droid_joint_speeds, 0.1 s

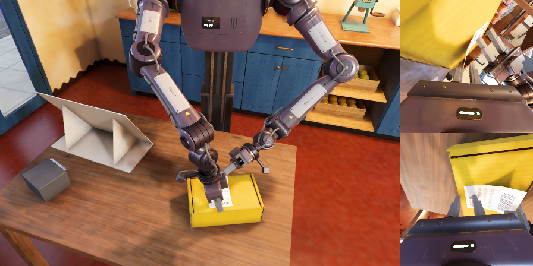R joints 67 2 -103 44 -52 3 33, 556 30 96, 5 27 -96, -98 -16 -9, 28. L joints 35 43 -98 88 24 4 -6, 455 30 116, 58 -73 -36, 63 12 77, 14. Torso joints 892. Base. Camera 1109 9 844, -77 -6 -63, -8 100 1

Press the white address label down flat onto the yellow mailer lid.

[0.00, 0.00, 0.00, 0.00, 0.00, 0.00, 0.00, 0.74, -0.01, 0.04, -0.01, 0.05, 0.01, -0.01, -0.02, 0.87, 0.000, 0.000, 0.000, 0.00]
